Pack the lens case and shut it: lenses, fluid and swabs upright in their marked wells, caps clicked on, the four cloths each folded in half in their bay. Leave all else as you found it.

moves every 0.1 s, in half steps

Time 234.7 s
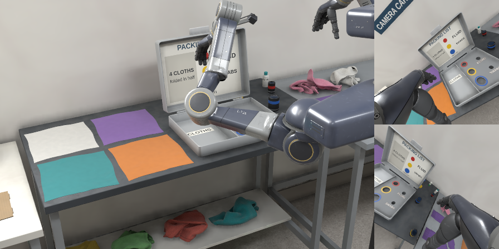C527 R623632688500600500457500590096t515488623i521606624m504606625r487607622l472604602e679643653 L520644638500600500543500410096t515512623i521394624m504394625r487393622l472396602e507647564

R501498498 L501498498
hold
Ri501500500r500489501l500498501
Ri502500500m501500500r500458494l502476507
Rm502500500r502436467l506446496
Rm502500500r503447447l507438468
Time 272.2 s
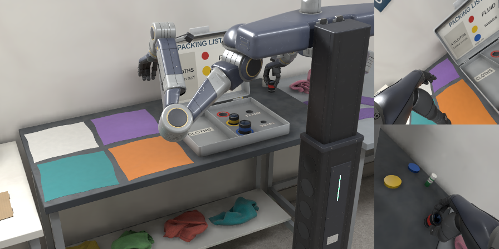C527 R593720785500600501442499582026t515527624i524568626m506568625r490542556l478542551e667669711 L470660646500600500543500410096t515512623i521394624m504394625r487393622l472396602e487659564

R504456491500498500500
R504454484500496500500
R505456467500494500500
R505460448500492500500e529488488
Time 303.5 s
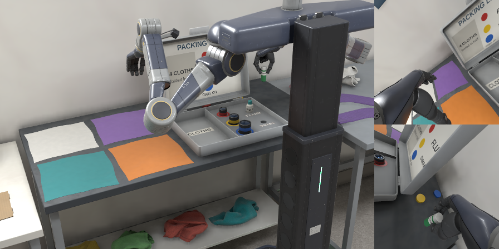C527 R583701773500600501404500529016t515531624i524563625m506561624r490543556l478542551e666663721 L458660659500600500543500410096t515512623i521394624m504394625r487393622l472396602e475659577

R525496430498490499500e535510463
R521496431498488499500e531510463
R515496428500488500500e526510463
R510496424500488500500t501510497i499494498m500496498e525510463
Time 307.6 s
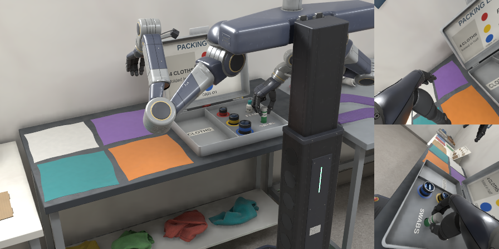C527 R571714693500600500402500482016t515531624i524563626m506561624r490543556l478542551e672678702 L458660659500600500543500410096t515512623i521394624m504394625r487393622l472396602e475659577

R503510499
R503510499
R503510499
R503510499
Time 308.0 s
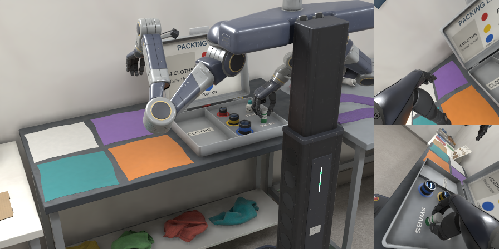C527 R571716693500600500402500482016t515531624i524563626m506561624r490543556l478542551e672678701 L458660659500600500543500410096t515512623i521394624m504394625r487393622l472396602e475659577

R501510498
R501510498
R503508499
R503506499
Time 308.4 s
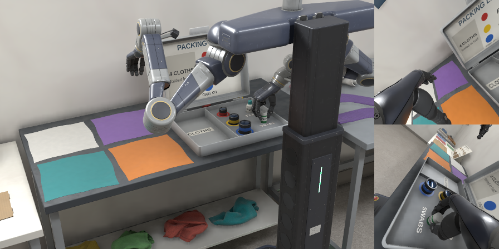C527 R571719693500600500402500482016t515531624i524563626m506561624r490543556l478542551e672678700 L458660659500600500543500410096t515512623i521394624m504394625r487393622l472396602e475659577

R503504499
hold
Rt502509498i499494498m499496499
Rt502510498i499493498
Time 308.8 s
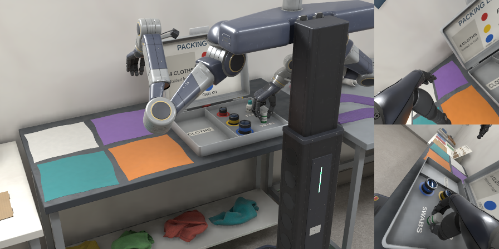C527 R571719693500600500402500482016t515531624i524562626m506561624r490543556l478542551e673678700 L458660659500600500543500410096t515512623i521394624m504394625r487393622l472396602e475659577

Rt502512497m500495498
Rt501506498i500497499m500498499
R501500498t500500499i500501500m501501500
R501498498t500499500m500502500
Rt500498500i500503500m500503500
Rt500497500i500504500m500504500
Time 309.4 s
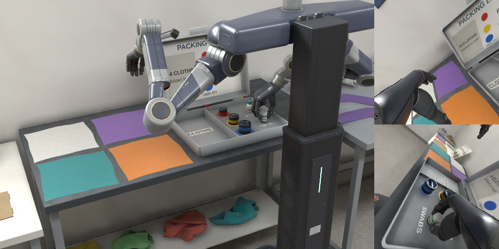C527 R571719693500600500402500482020t515529624i524564626m506563624r490543556l478542551e672678700 L458660659500600500543500410096t515512623i521394624m504394625r487393622l472396602e475659577

Rt500495500i500507500m500506500r500500501l500500501
Rt500493500i500507500m500507501r500498504l500499502
Rm500506501r500499504l500498505
Rr500498507l500499503
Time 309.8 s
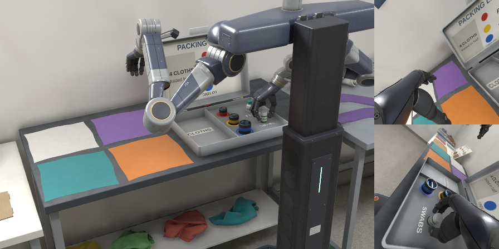C527 R571719693500600500402500482033t515523624i524572626m506570625r490541559l478540553e672678700 L458660659500600500543500410096t515512623i521394624m504394625r487393622l472396602e475659577

Rm500502500r500499505l501498503
Rr500500504l501499503
Rr500500502
Rr500500502
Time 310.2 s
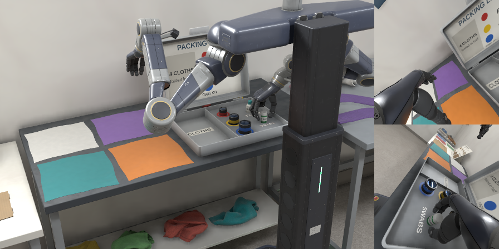C527 R571719693500600500402500482036t515521624i524572626m506572625r490541565l479539558e672678700 L458660659500600500543500410096t515512623i521394624m504394625r487393622l472396602e475659577

Rl500500502
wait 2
R503482499m500501500
R503462499t500499500i500501500
R503450499
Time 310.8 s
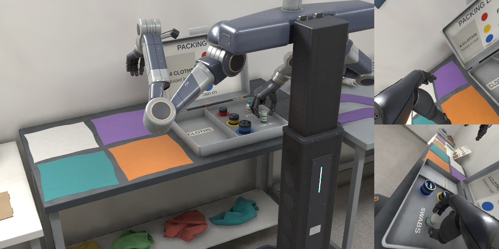C527 R571714693500600500402500482036t515521624i524572626m506573625r490540566l479539559e672678702 L458660659500600500543500410096t515512623i521394624m504394625r487393622l472396602e475659577

R503446499t500497500i500502500m500502500
R509456510500496500500
R520470526500494500500t501497500i500503500m500503500
R531478546499494502500
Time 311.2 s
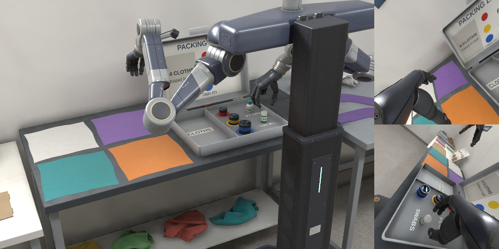C527 R573705696500600500402500480041t515519624i524575626m506575625r490540566l479539559e672675705 L458660659500600500543500410096t515512623i521394624m504394625r487393622l472396602e475659577

R541480563499494502500t500497500i500504500m500503500
R546484576500494500500
R546490582500494500500t500496500i500503500m500503500
R536494578500494500500
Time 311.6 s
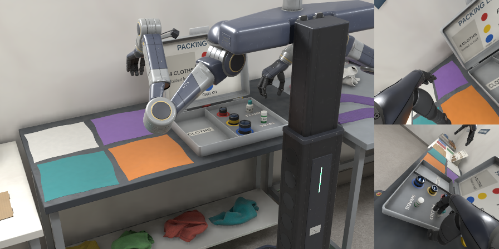C527 R582701713499600500403499475048t515516624i524578626m506578625r490540566l479539559e679668703 L458660659500600500543500410096t515512623i521394624m504394625r487393622l472396602e475659577

R526496572500494500500t500497500i500502500m500503500
R518500571500494500500
R513502573500494500500t500498500i500502500m500502500
R509504576500494500500
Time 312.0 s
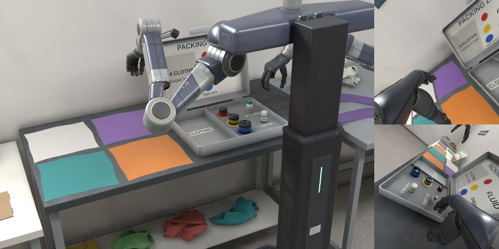C527 R586701729499600499404499470053t515513624i524580626m506581625r490540566l479539559e677666707 L458660659500600500543500410096t515512623i521394624m504394625r487393622l472396602e475659577

R508506579500496500500t500498500i500502500m500502500
R504508582500496500500
R502510583502494501500t500498500i500502500m500502500e471484542
R499510580502494501500e469482543
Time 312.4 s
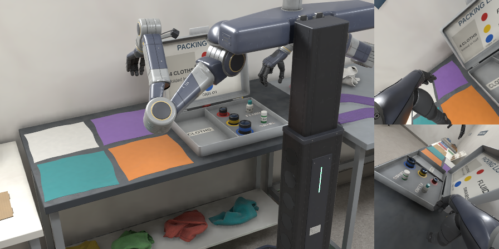C527 R587703748499600499406498466056t515511624i524582626m506583625r490540566l479539559e672664715 L458660659500600500543500410096t515512623i521394624m504394625r487393622l472396602e475659577

R497510579502496501500t500498500i500502500m500502500e464486544
R494512576500496500500e460486544
R492514570500494500500t500498500i500502500m500502500
R488514564502494501500
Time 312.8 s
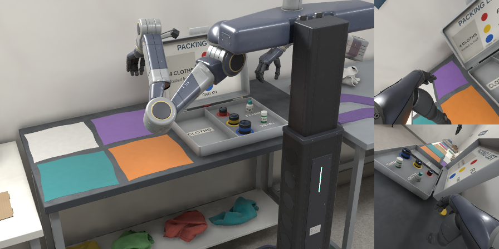C527 R585706765498600498407498462060t515509624i524584626m506584625r490540566l479539559e662661725 L458660659500600500543500410096t515512623i521394624m504394625r487393622l472396602e475659577

R485516557502496501500
R476520546502496501500
R466524540t500499500i500501500m500501500
R447530528e443496526
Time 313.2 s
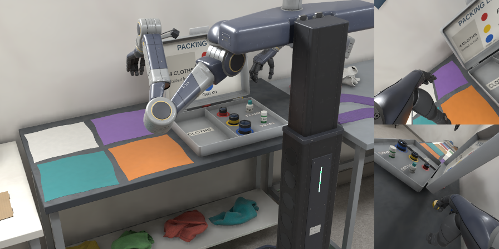C527 R579711776498600499409497460062t515508624i524585626m506585625r490540566l479539559e651660732 L458660659500600500543500410096t515512623i521394624m504394625r487393622l472396602e475659577

R433534515
R430536501
R432534486
R431526469
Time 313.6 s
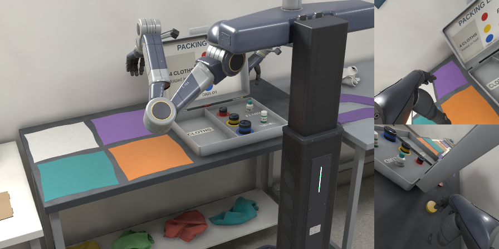C527 R564719777498600499409498460063t515508624i524586626m506586625r490540566l479539559e638662735 L458660659500600500543500410096t515512623i521394624m504394625r487393622l472396602e476659577

R433520459e471512501
R451520466e478508501
R474522480
R491522492
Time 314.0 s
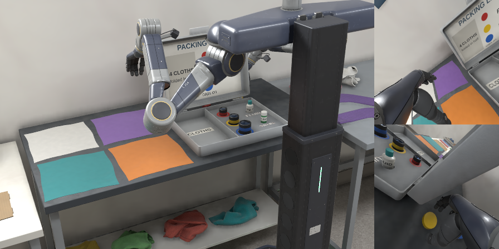C527 R553724771498600499408498460063t515508624i524586626m506586625r490540566l479539559e634664735 L458660659500600500543500410096t515512623i521394624m504394625r487393622l472396602e476660577

R500522496
R503514499
hold
hold
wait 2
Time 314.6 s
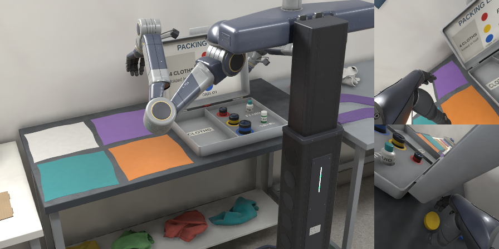C527 R552727770498600499408498460063t515508624i524586626m506586625r490540566l479539559e633666735 L458660659500600500543500410096t515512623i521394624m504394625r487393622l472396602e476659577

hold
R501500498
R501502498t500502500
R501504498t500501500i499499500m500499500
R503506499i499501500m500499500
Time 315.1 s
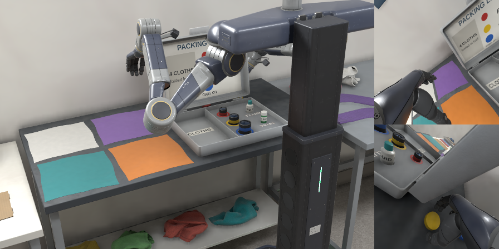C527 R552728770498600499408498460062t515509624i524585626m506586625r490540566l479539559e632666734 L458660659500600500543500410096t515512623i521394624m504394625r487393622l472396602e476659577

R503506499t500505500i499498500m500497500
R501504498t500501500i500498500m500498500
R501504498t500504500i500499500
R503504499t500499500i500499500
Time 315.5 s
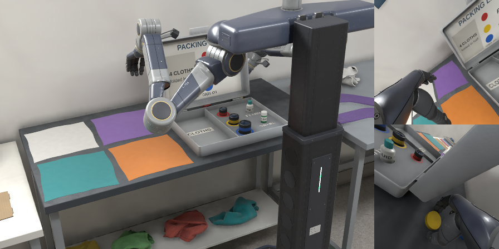C527 R552729771498600499408498460058t515512624i523584626m506584625r490540566l479539559e632667734 L458660659500600500543500410096t515512623i521394624m504394625r487393622l472396602e476659577

R503502497
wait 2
R503502499t501498500
hold
Rt501504500i500497500m500496500
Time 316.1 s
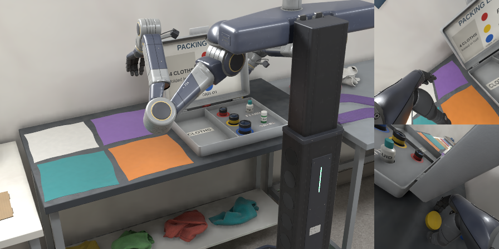C527 R552729770498600500408498460058t514511624i523584626m506584625r490540566l479539559e632667734 L458660659500600500543500410096t515512623i521394624m504394625r487393622l472396602e476659577

Rt501511500i500489500m500488500
Ri500489500
Rt501505500i500499500m500499500
Rt501515498i500496499m500497499r500500498l500501498
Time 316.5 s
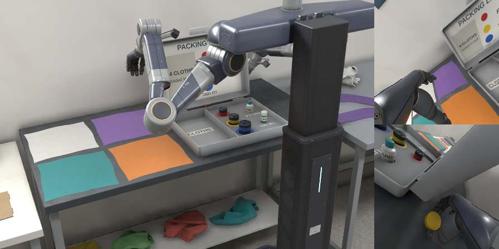C527 R553729771498600500408498460046t515515624i523576626m506575625r490540566l479539559e632667734 L458660659500600500543500410096t515512623i521394624m504394625r487393622l472396602e475659577

Rt502525495i499492498m500492497r500500497l501500497
Rt503531492i499486497m500487496l501500497
Rr500500497l501501497
Rt502528492i499486497m499486496r500500497l501500498
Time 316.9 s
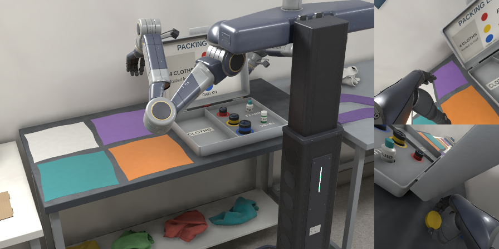C527 R552729771498600500408498460040t515520624i524575625m507574625r490540562l479540556e632667734 L458660659500600500543500410096t515512623i521394624m504394625r487393622l472396602e475659577

Rl500500498
Rr500500497l500500498
Rl500500498
hold
R499498497r499501498l500501498
R501486498
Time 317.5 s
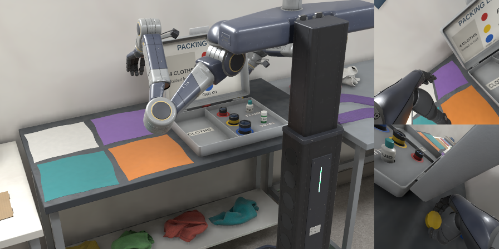C527 R552729770498600499408498460039t515520624i524574625m506574625r490540558l479540553e632667734 L458660659500600500543500410096t515512623i521394624m504394625r487393622l472396602e475659577

R506470500t502524494i499488498m500488497
R519460506t501519496i499491498m500491497r500501498l500501499
R533460510e524480506
R554464516r500501499l500501499e533480503
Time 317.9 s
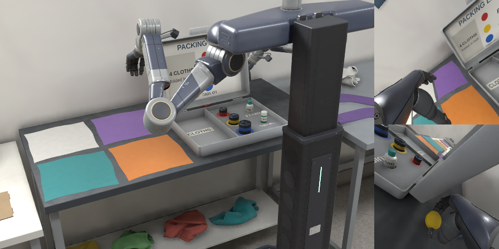C527 R556722772498600499408498460040t515520624i524574625m506574625r490542556l478541551e636664735 L458660659500600500543500410096t515512623i521394624m504394625r487393622l472396602e476659577

R573468522r500502499e542484498
R582470522e544488493
R577474513e543490490
R555476499498502499500
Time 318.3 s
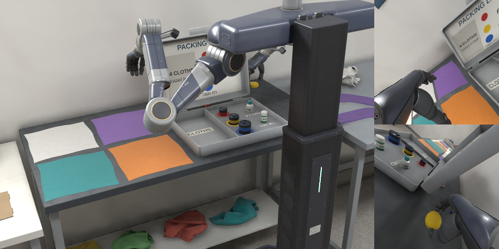C527 R572715776498600500408498460040t515519624i524574625m506574625r490543555l478542551e646661733 L458660659500600500543500410096t515512623i521394624m504394625r487393622l472396602e475659577

R533476484498504499500
R524474464500506500500
R525476446500506500500
R527476431500506500500e558508461
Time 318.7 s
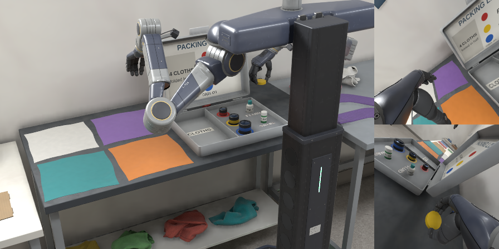C527 R579710769498600499407497464040t515519624i524574625m506574625r490543555l478542551e657662728 L458660659500600500543500410096t515512623i521394624m504394625r487393622l472396602e475659577

R530476424500508500500t502522495i499490499m500490498e560506456
R531478417498508499500t503525494i498489498m500489497e558510451
R529480417498508499500t503528493i498487498m500487497e552512448
R526484424500506500500t503528492i498486497m500486496e546510448
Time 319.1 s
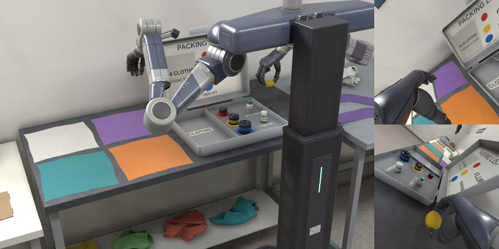C527 R585705752498600500405498470040t515520624i523575625m506574625r490543555l478542551e670664717 L458660659500600500543500410096t515512623i521394624m504394625r487393622l472396602e475660577

R521488429500506500500e538510451
R512492436497508501500e529510458
R503496441497508501500e521508465
R493498440500508500500t502524493i499487497m500487496
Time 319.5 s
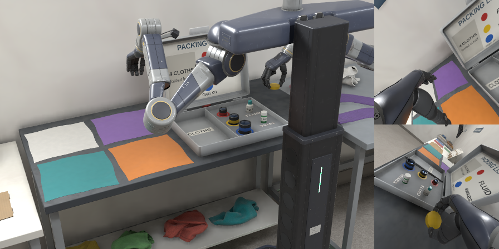C527 R588703737497600499403497475039t515520624i523575625m506574625r490543555l478542551e677666707 L458660659500600500543500410096t515512623i521394624m504394625r487393622l472396602e475659577

R481498438500508500500t501519496i499490498m500490497
R467496434498508499500t501518496
R459498433498508499500m500491497
R451498431500508500500i499491498
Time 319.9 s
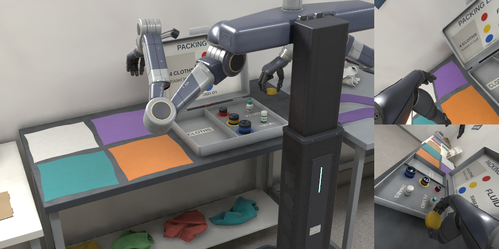C527 R581703723498600499402498481040t515519624i523574625m506574625r490543555l478542551e677669704 L458660659500600500543500410096t515512623i521394624m504394625r487393622l472396602e475659577

R446498434500508500500
R444498437500508500500t501520496
R442498443499508502500
R440498451499508502500
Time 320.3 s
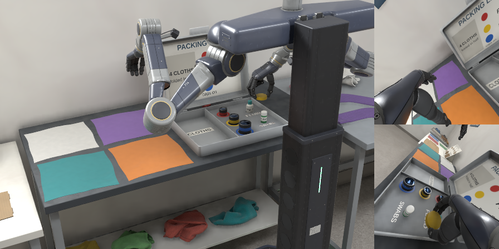C527 R568703709498600499401498487040t515519624i523574625m506574625r490543555l478542551e669673711 L458660659500600500543500410096t515512623i521394624m504394625r487393622l472396602e475659577

R443500456
R441504460500502500500
R438506461
R438510463
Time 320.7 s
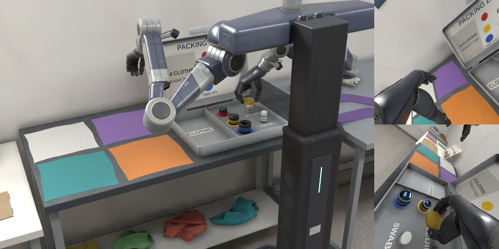C527 R554704700498600499401498490040t515519624i523574625m506574625r490543555l478542551e653678719 L458660659500600500543500410096t515512623i521394624m504394625r487393622l472396602e475659577

R439514464
R450518470t502522495i499490499m500490498
R463518480t502525494i499488498m500488497e459508504
R476518485t502523494i499489498m500489497e476506501
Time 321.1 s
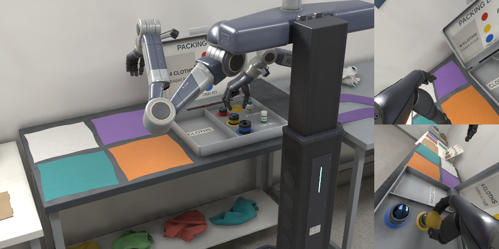C527 R543708694498600499401498490040t515520624i524575625m507574625r490543555l478542551e639682722 L458660659500600500543500410096t515512623i521394624m504394625r487393622l472396602e475659577

R486516492t501520495i499490498m499490497e488506497
R495508496e496504498
R501502498
R503500499502500501500
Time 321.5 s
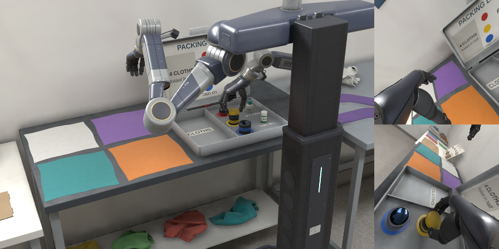C527 R540710693498600499401498490040t515520624i524575625m506574625r490543555l478542551e637683722 L458660659500600500543500410096t515512623i521394624m504394625r487393622l472396602e475659577

hold
hold
R504500500
R506502500
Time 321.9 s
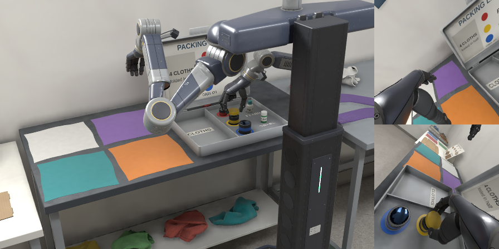C527 R540710693498600500401498490040t515520624i524575625m506574625r490543555l478542551e638683722 L458660659500600500543500410096t515512623i521394624m504394625r487393622l472396602e475659577

R506506500
R506508502
R504508502
R503506499
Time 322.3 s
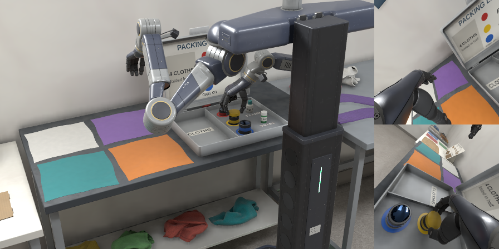C527 R541712693498600500401498490040t515520624i524575625m506574625r490543555l478542551e639683721 L458660659500600500543500410096t515512623i521394624m504394625r487393622l472396602e475659577

R503506499
R503506499
R503506499
R503504499
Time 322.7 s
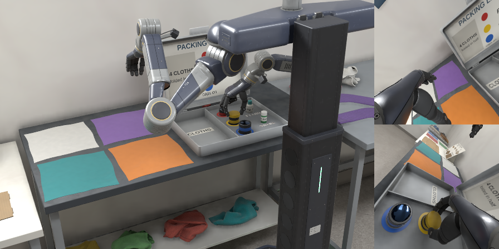C527 R541713693498600500401498490040t515520624i524575625m506574625r490543555l478542551e639684720 L458660659500600500543500410096t515512623i521394624m504394625r487393622l472396602e475659577

R503504499
R503506499
R502506501
R502504501
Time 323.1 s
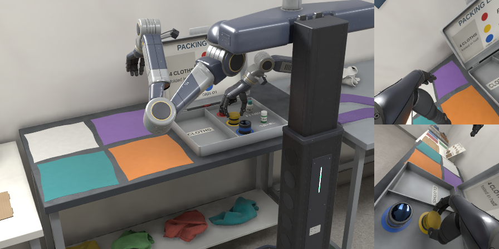C527 R541715693498600500401498490040t515520624i524575625m506574625r490543555l478542551e640684720 L458660659500600500543500410096t515512623i521394624m504394625r487393622l472396602e475659577

R503504499
R503504499
R503504499
R503506499t502522495i498489498m500489497
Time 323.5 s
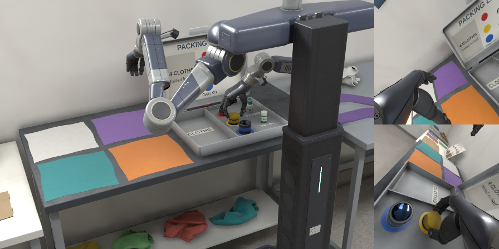C527 R541715693498600500401498490040t515520624i524574625m506574625r490543555l478542551e640684719 L458660659500600500543500410096t515512623i521394624m504394625r487393622l472396602e475659577

R503508499t503524494i498488498m500488497
R503510499t503527493i498487498m500487496
R503500499500500500500t503529492i499486497m500486496
hold
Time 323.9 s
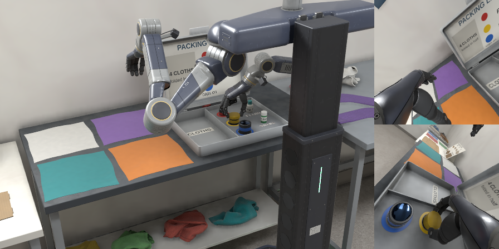C527 R541715693497600500401497490039t515520624i523574625m506574625r490543555l478542551e640684719 L458660659500600500543500410096t515512623i521394624m504394625r487393622l472396602e475659577

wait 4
Rt503531491i498485497m500485495
Rt505544482i498478494m499479492r500500501
Rt505545480i498477493m499478491
R502502501t506547480i498475493m499476491
R502504501
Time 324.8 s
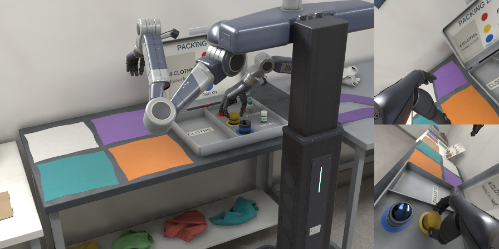C527 R541715693497600500401497490038t515521624i524574625m506574625r490543556l478542551e640684719 L458660659500600500543500410096t515512623i521394624m504394625r487393622l472396602e475659577

hold
R503506499t505544481i497477493m500477491r500500499
R503508499t505541483i497478494m500479492
Rt504540485i497480495m500480493
R503510499t504538486
hold
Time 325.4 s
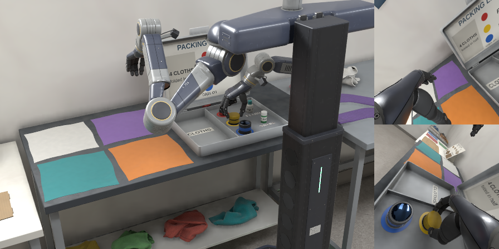C527 R541715693497600500401497490038t515520624i524574625m506574625r490543556l478542550e640684719 L458660659500600500543500410096t515512623i521394624m504394625r487393622l472396602e475659577

R504512500i497481495m500481493
hold
R503514499
R502514501
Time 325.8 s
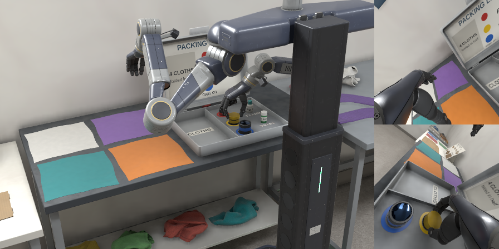C527 R541716693497600500401497490039t515520624i523574625m507574625r490543556l478542550e641684719 L458660659500600500543500410096t515512623i521394624m504394625r487393622l472396602e475659577

Rt505540485i498479495m499480493
R503516499t505542484i498479494m499479493
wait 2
R503512499499500497500t504540485i498480495m498480493
R504508500t504537487i498482496m498482494
R504504500t504535488i498483496m499483495
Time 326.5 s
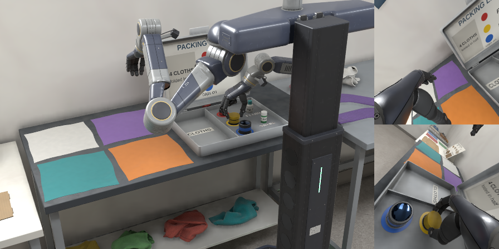C527 R541716693497600500401497490038t515520624i525574625m506574625r490543556l478542550e640684719 L458660659500600500543500410096t515512623i521394624m504394625r487393622l472396602e475659577

R503502499t503534489i498484496
R503498499t503533490m500484495
R503496499t503532490
R503496499i497485496
